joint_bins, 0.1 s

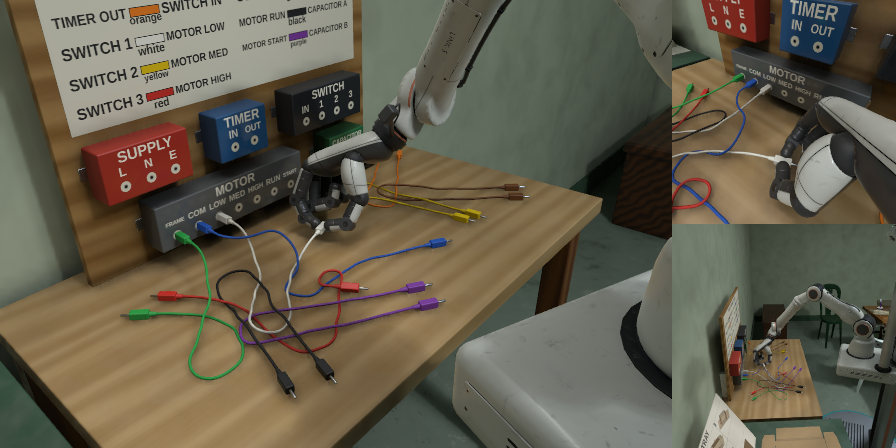R joints 11 56 85 49 59 -101, 683 81 16, -28 39 -88, 81 58 0, 0, tips 25 51 154, 26 79 156, 9 64 89, -14 61 79, -31 60 72. Torso joints 576. Base. Camera -104 423 497, 79 -37 -48, -44 -90 -4

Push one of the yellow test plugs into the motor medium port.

130 123 131 123 132 127 0 128 128 128 128 128 128 128 128 128 128 128 128 128 128 128 128 128 128 128
